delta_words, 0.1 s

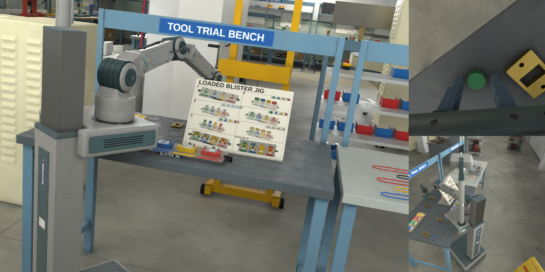R 78 562 2314, -1 100 0, 73 1 -68, 42. Base. Camera 1423, 3 26 96, 99 -11 0

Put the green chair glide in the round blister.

R close 20 B500500500
